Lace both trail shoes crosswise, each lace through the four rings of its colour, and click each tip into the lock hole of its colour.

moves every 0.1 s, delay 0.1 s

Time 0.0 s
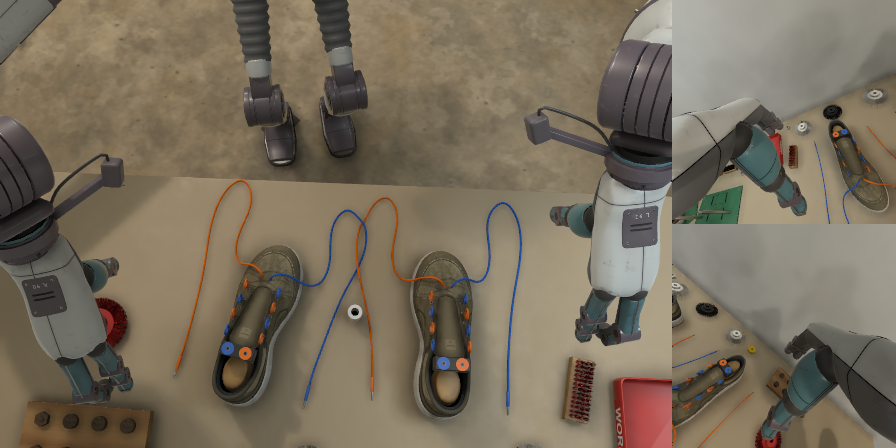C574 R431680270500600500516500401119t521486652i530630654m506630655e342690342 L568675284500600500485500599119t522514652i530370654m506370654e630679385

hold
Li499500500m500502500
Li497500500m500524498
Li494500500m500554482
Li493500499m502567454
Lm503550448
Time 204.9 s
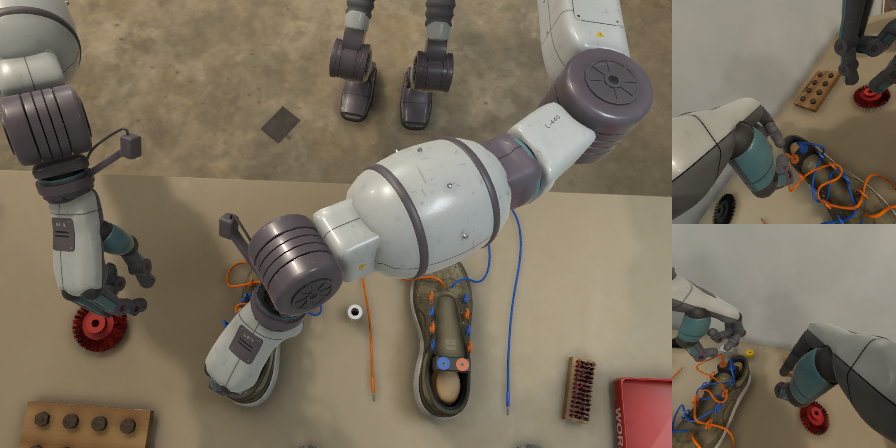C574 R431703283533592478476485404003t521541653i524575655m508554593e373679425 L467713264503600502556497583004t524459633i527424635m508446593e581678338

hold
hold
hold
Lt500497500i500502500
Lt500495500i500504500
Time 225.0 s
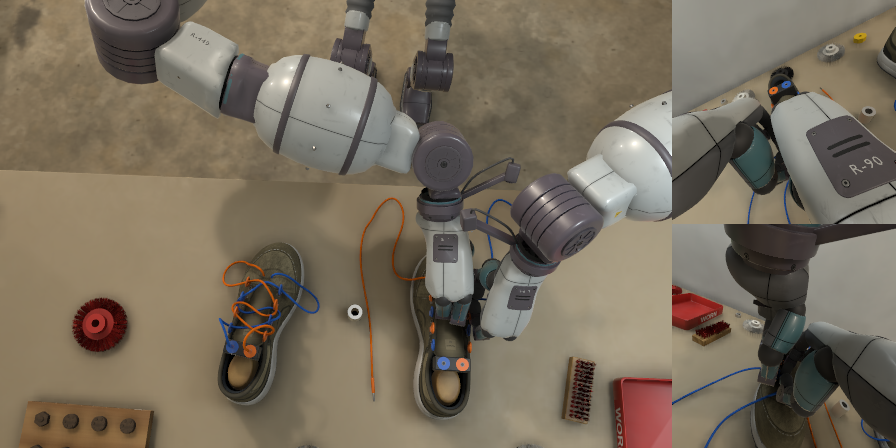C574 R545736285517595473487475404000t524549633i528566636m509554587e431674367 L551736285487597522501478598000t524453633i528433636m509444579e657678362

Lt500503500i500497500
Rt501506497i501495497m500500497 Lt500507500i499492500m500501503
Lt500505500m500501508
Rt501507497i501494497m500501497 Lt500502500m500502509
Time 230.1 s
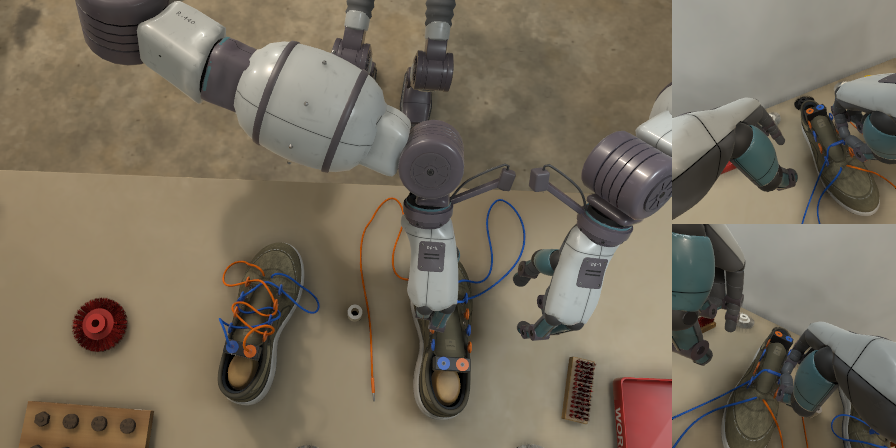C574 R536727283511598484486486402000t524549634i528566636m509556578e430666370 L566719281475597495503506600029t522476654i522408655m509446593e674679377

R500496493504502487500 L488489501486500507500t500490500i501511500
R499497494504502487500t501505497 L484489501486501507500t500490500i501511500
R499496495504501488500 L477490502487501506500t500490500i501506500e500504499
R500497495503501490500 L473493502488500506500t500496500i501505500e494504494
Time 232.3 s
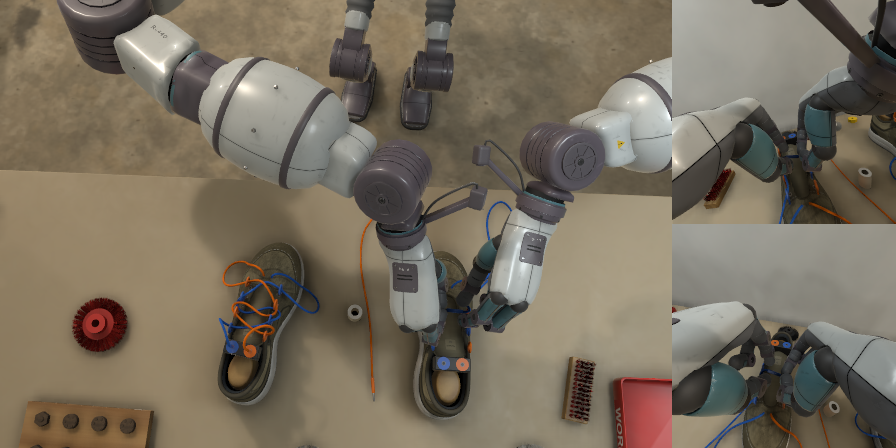C574 R537724279538592493480501402000t524549633i528566636m509556578e422675372 L544719280462586466501537593003t522458653i524425655m509445593e671687373

L498503499
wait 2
Lt500499500i500501500
Lt499495500i500504500
hold
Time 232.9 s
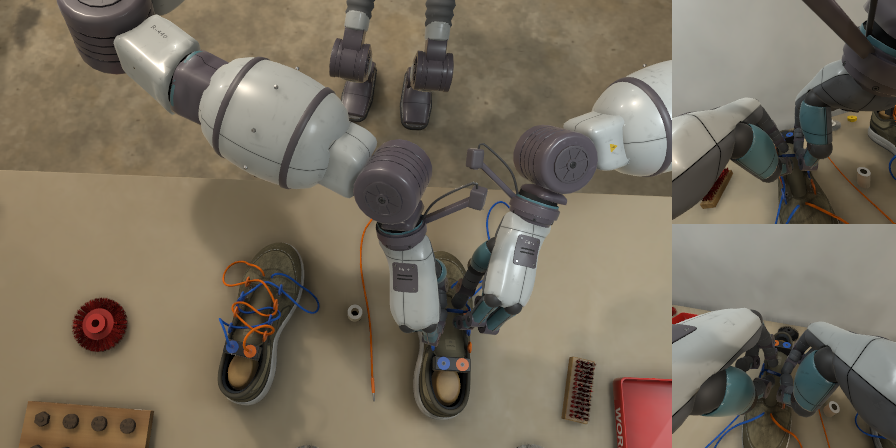C574 R537724279538592493480501402000t524549633i528566636m509556578e422675372 L543720279462586466501537593002t522458653i524425655m509445593e670688372

Lt500495500i501504500
Lt500495500i500504500
Lt500501500i500504500
Lt500499499i500502500
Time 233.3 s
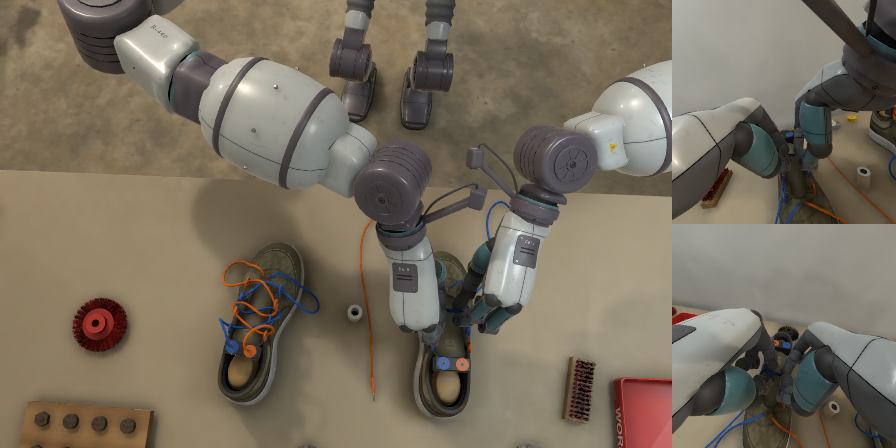C574 R537724279538592493480501402000t524549633i528566636m509556578e422675372 L543720279462586466501537593000t521454654i525430655m509445593e670688372

Rt501504498i501496498 L500501500t501494498i501504498m500500499
Lt502487496i502509496m500501496
Lt502484495i502512495
Lm500500496
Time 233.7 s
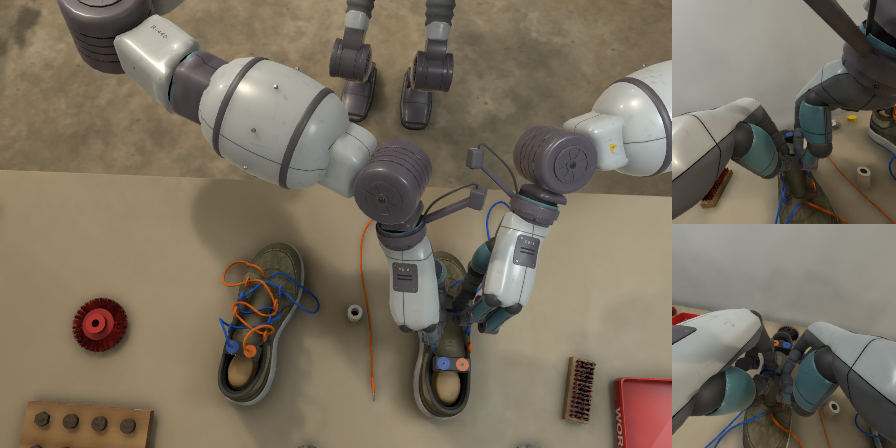C574 R537724279538592493480501402000t524549633i528566636m509556578e422675372 L543720279462586466501537593000t521453653i525431654m509446592e670688372

Li502512496m500500496
Lt502487496m500500496
Lm500500496
Lm500500496
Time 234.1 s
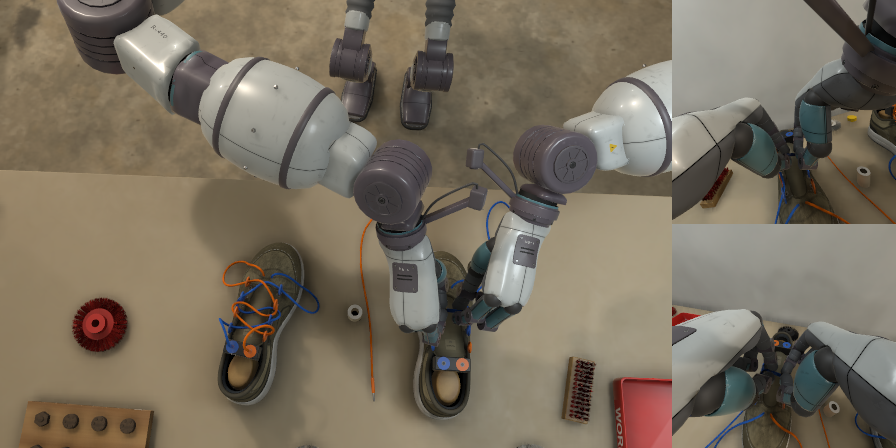C574 R537724279538592493480501402000t524549633i528566636m509556578e422675372 L543720279462586466501537593000t521452653i525431654m509446586e670688372

Rt500503498i500497498
Rt500501499i500499499 Lm500500496
Rt500499500i500501500
hold
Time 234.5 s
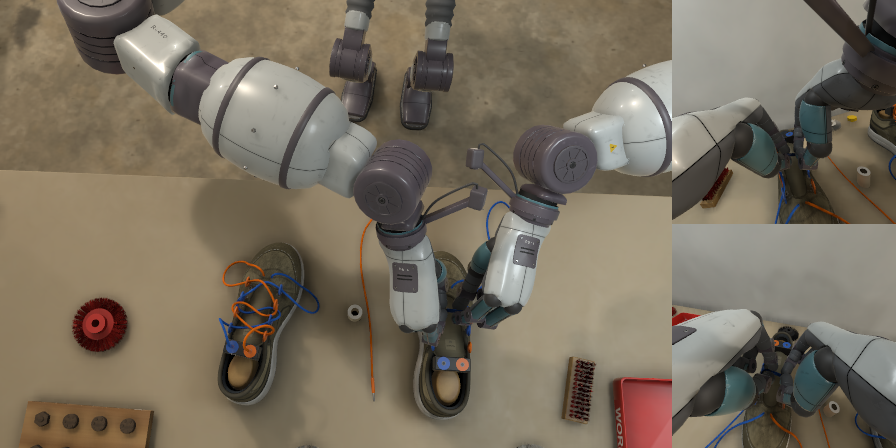C574 R537724279538592493480501402000t524549633i528566636m509556578e422675372 L543720279462586466501537593000t521452653i525431655m509446582e670688372

Rt500499500i500501500 Lm500499498
Rt500496500i499504500m500499505
Rt500493500i499507499m500498509
Rt500493500i499508500m500499511
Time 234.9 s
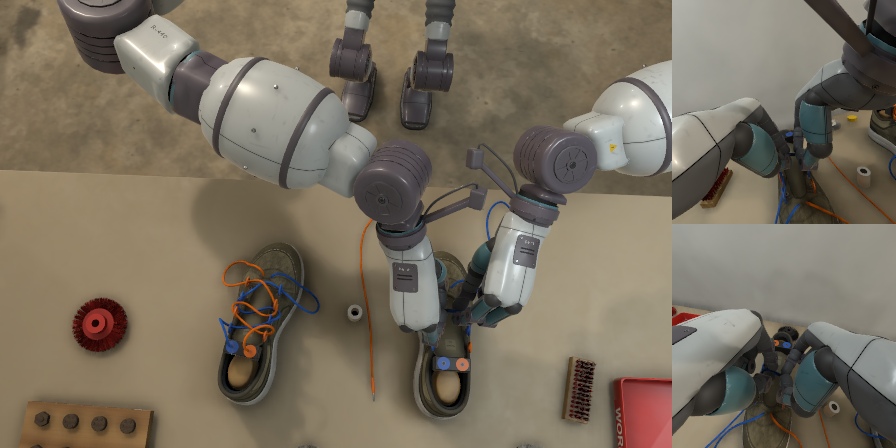C574 R537724279538592493480501402000t524548633i528568636m509555579e422675372 L543720279462586466501537593000t521452653i525431655m509445579e670688372

Rt500496500
Rm500501505
hold
R498499500m500500502
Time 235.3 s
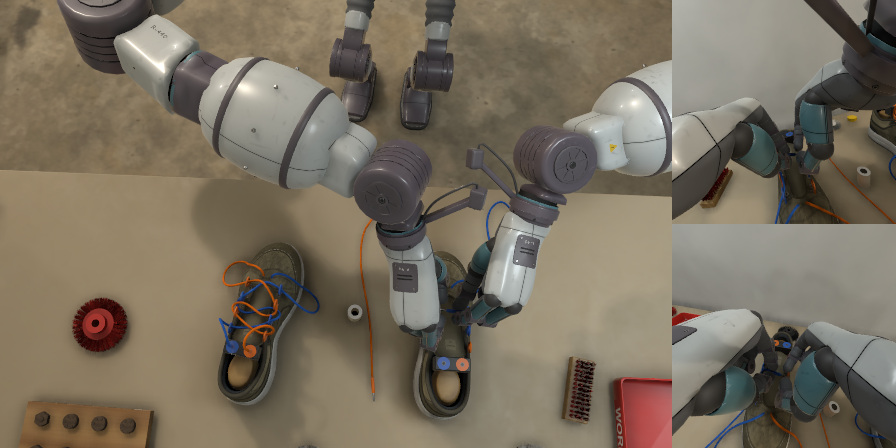C574 R537724279538592493480501402003t524541633i527575636m509554590e422675372 L543720279462586466501537593000t521452653i525431655m509445579e670688372

R495498501m500500502
R490499502 L500502500e501496501
R485501503500500501500 L501506500e501499501
R482506503500501501500 L502510500500501501500
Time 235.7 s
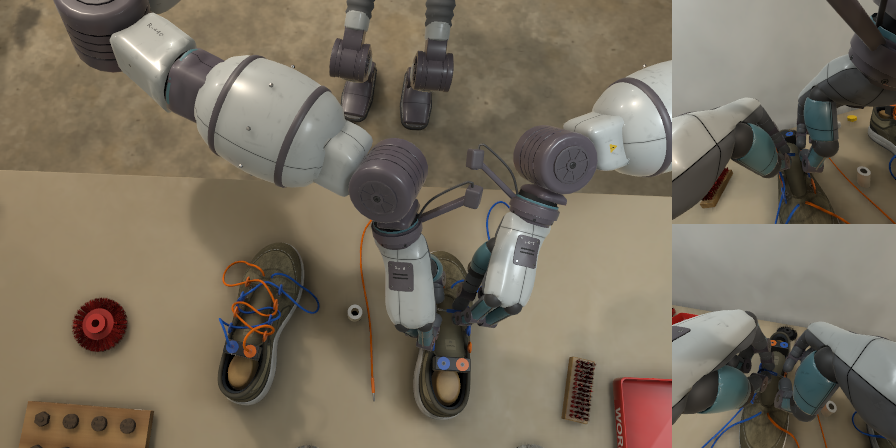C574 R535724280538592493480501402003t524541633i527576636m509554592e420675373 L543720279462586466501537593000t521452653i525431655m509445579e670687372

R482509503500501501500 L503513500
R486511502501501502500 L502514500500500501500
R491509502 L501513500500500501500
R497506501 L500511500
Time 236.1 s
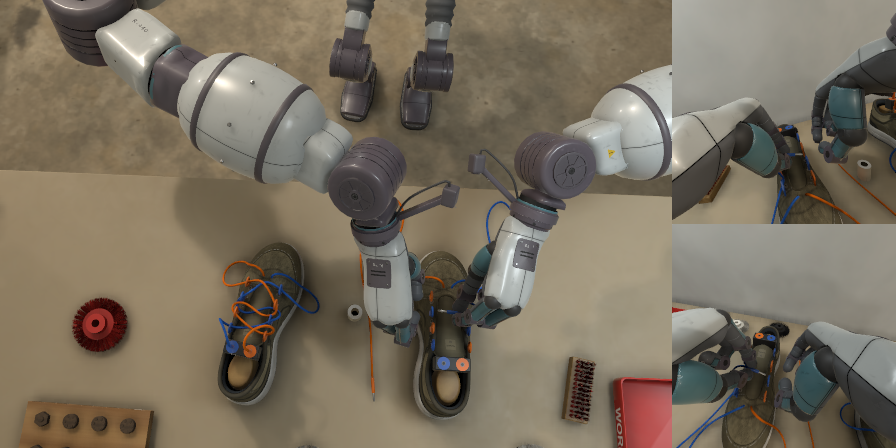C574 R527727281536593492478500402003t524541633i527576636m509554593e415676376 L543726279461585466501538593000t521452653i525431655m509445579e671690372

R500503500 L500507500
hold
hold
hold
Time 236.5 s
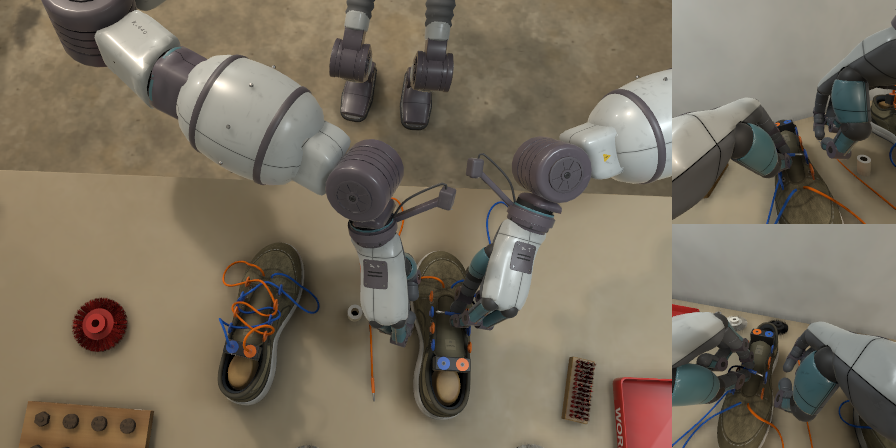C574 R526729281536593493478501402003t524541633i527576636m509554593e415677376 L543729279460585466501537593000t521452653i525431655m509445579e671692372

R502501500 L499500500500499501500
R503503499 L499501500500499502500
R505504499 L497502501500499502500
R506505499500500501500 L495501501500498502500
R506506499 L491501501
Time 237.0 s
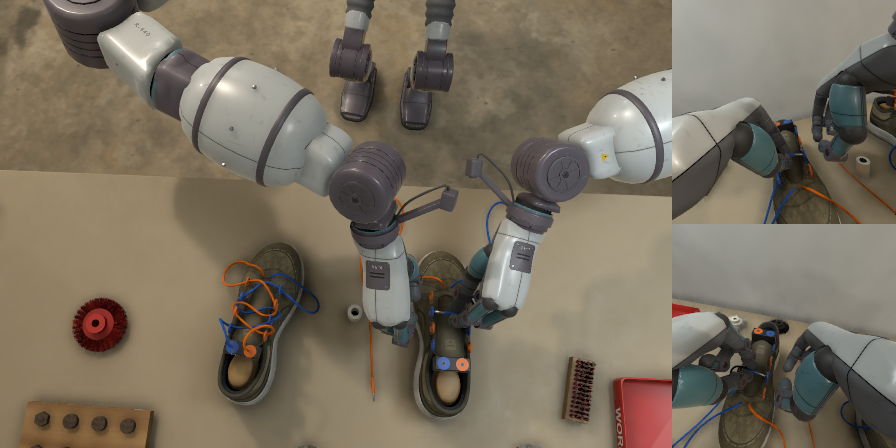C574 R527730281536593493478501402003t524541633i527576636m509554593e416678375 L543729280459584466499537593000t521452653i525431655m509445579e671693372

R506506498 L490502501e494497494
R506506498 L490502501
R506506499 L492500501
R505506500 L496501501
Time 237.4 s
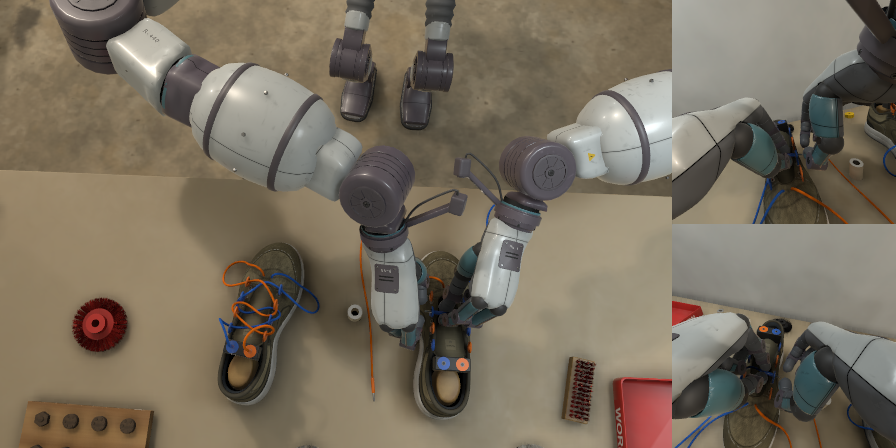C574 R530732280535593493478501402003t524541633i527576636m509554593e419678373 L539730280458584465498537593000t521452653i525431655m509445579e668692370

R504503500
R502501500
hold
hold
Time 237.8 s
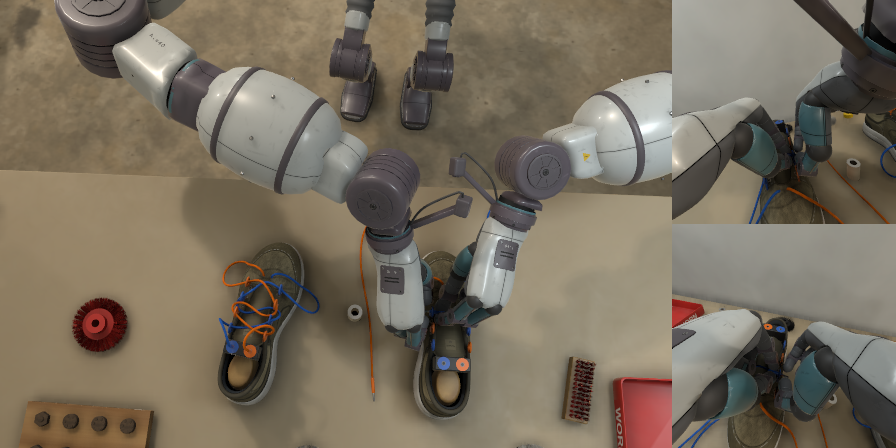C574 R532734280535593493478501402003t524541633i527576636m509554593e420679372 L538730280458584465498537593000t521452653i525431655m509445579e668693369

Rt500504500i500496500
Rt500505500i500494500
Ri501494500
Rt500504500i501494500
Rt500503500i501494500
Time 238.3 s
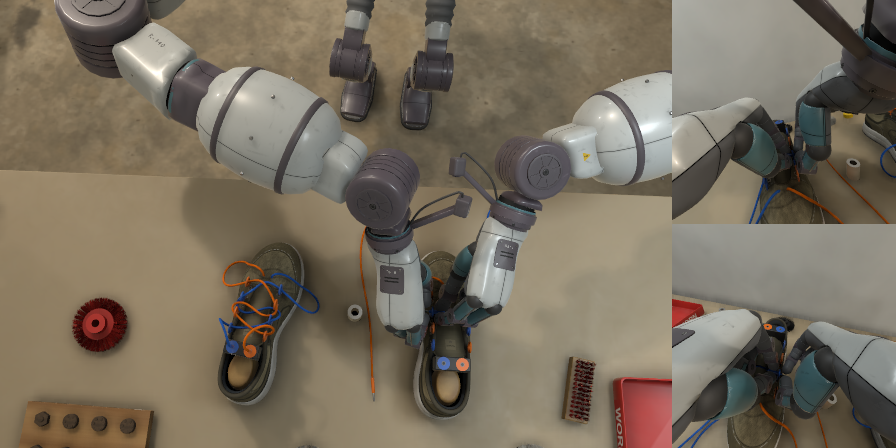C574 R532734280535593493478501402000t524545633i527571636m509554593e420679372 L538730280458584465498537593000t521452653i525431655m509445579e668693369

Rt500503500
Rt500504500i500499500
Rt500501499i500498498
Rt501502498i501496497m500500498
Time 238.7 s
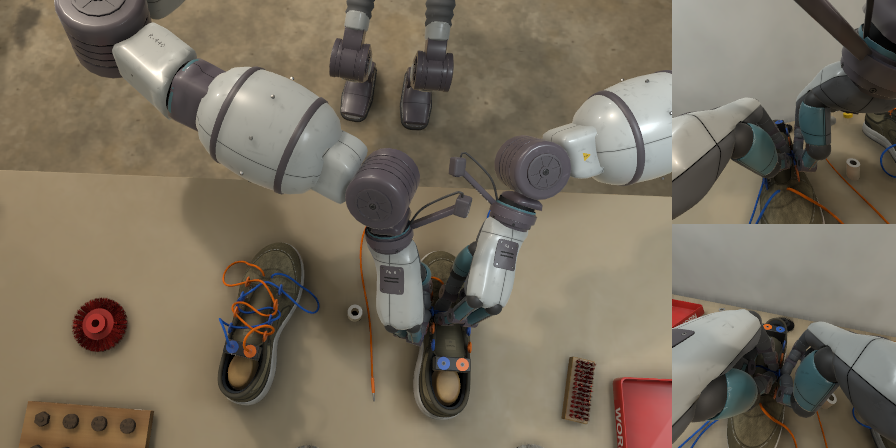C574 R532734280535593493478501402000t524548634i528566636m509554593e420679372 L538730280458584465498537593000t521452653i525431655m509445579e668693369

Rm500500496
Rt501503498
Ri500495498m500500496 Lt502489496i501511496m500500501
R500500500t500504498m500500496 Lt501496498i500504498m500500502
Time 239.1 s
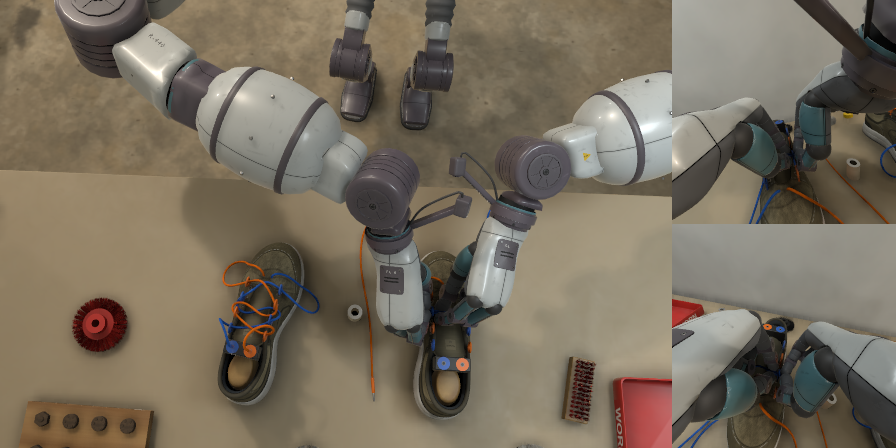C574 R532734280535593493478501402000t524548633i528565635m509554590e420679372 L538730280458584465498537593000t521452653i525431655m509445579e668693369

Ri501495498m500500496 Lt501504500i499496500m500501509
Rt500506497i501494497m500500497 Lt501507501i499494501m500501512
Rt501506497m500500497 Lt501507501i499493501
Li499496500m500500506
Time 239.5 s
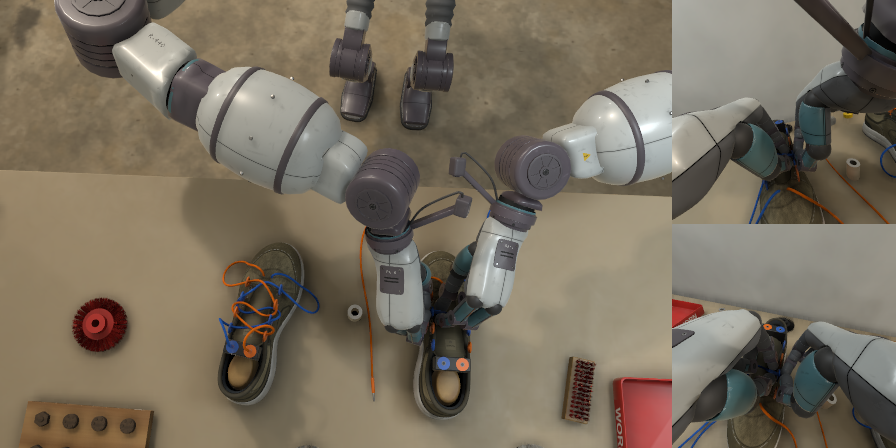C574 R532734280535593493478501402000t524548633i528565636m509555585e420679372 L538730280458584465498537593000t521455653i524428655m509446587e668693369

Rt501507496i501493496m500501497 Lt500502500i500499500
hold
Rt501509496i501492496m500501497 L500499500t500499500
L502498501
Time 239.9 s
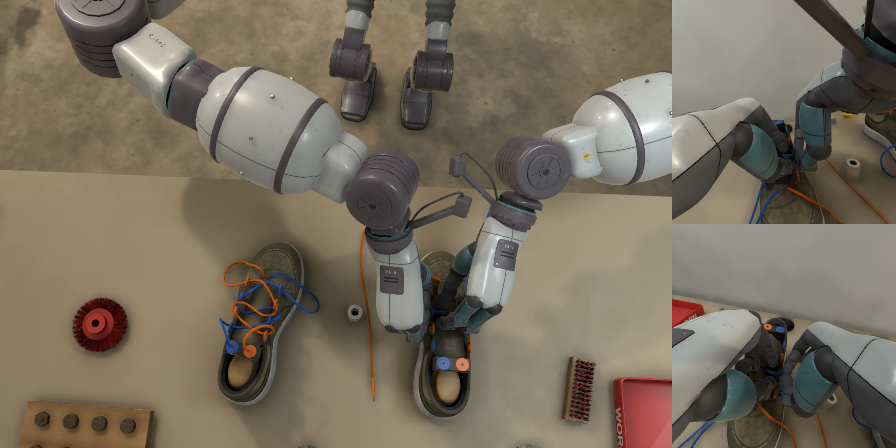C574 R532734280535593493478501402000t524548633i528565636m509555582e420679372 L538730280458584465498537593004t522459653i524425655m509446593e668693369

L504495502
R499500500i502492495m500500498 L507493502
R498500500 L508492502
R496501501 L507492503
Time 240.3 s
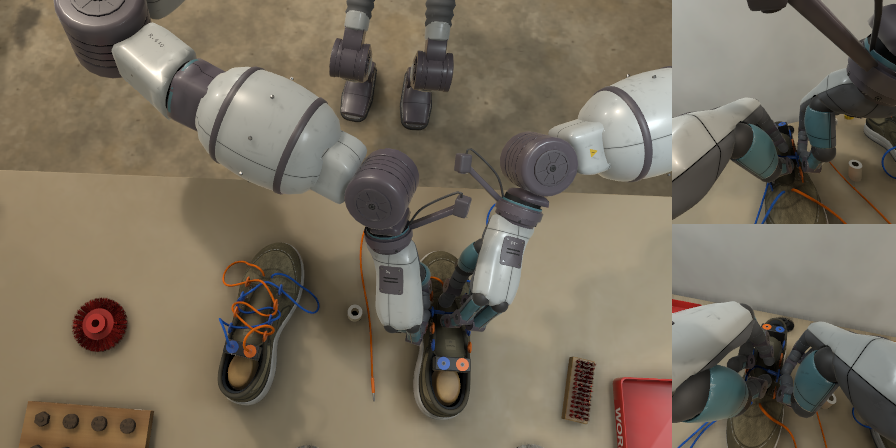C574 R531734280535593493478501402000t524549633i528565636m509556579e420679372 L540728281458584465498537593003t521459653i524425655m509446593e669692370

R494501501500500501500 L506493503
R492501501 L506493502
R492500501500501501500 L506493502
R492501501500501502500 L506494502
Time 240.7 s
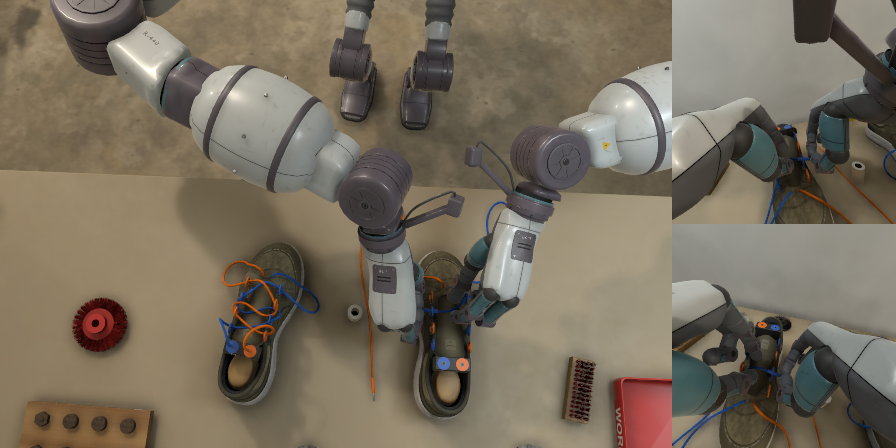C574 R528734281534594493478500402000t524549633i529565636m509556579e418679373 L543724282458584465498537593003t521459653i524425655m509446593e671691373

R494500501e498496502 L505495502
R495501501e498496502 L504496501
L502497500e502497502
Le501496501
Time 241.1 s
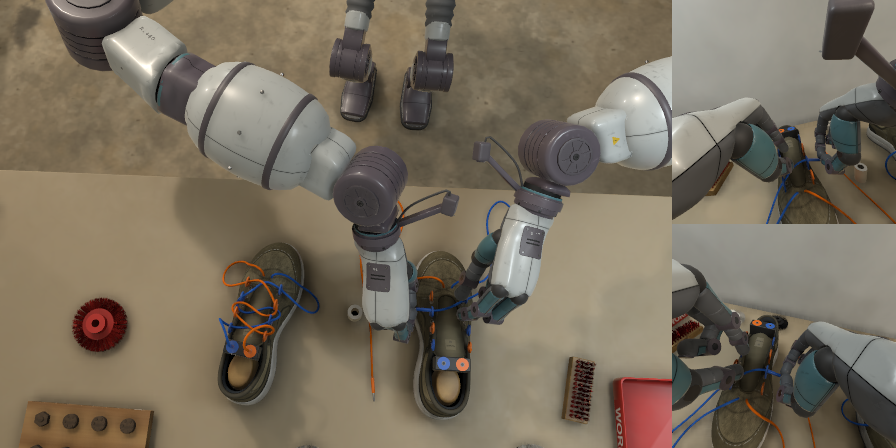C574 R526735281532594492477500403000t524549633i529565636m509556579e417678374 L545722283458584465498537593003t521459653i524425655m509446593e673690375

hold
hold
hold
R498500499
R496500499
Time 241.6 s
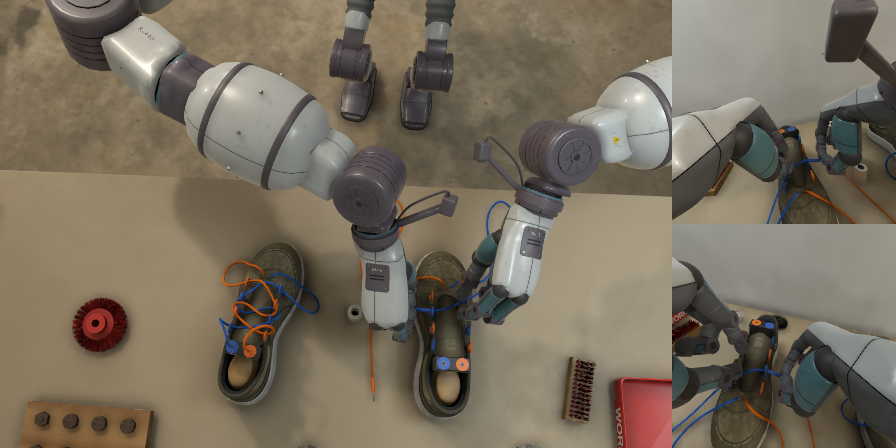C574 R526735281532594492477500403000t524549633i529565636m509556579e416678375 L545722283458584465498537593003t521459653i524425655m509446593e673689375

R494501499
R492501498
R490501498
R490499498501500502500
